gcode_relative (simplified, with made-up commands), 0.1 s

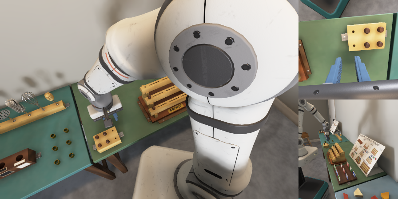R 224 363 125, 1 0 -100, -61 79 -1, 26. Camera -7 162 673, 54 10 -83, 18 -98 0

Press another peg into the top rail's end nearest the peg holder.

G91 G1 X-12.0 Y10.5 Z-12.6
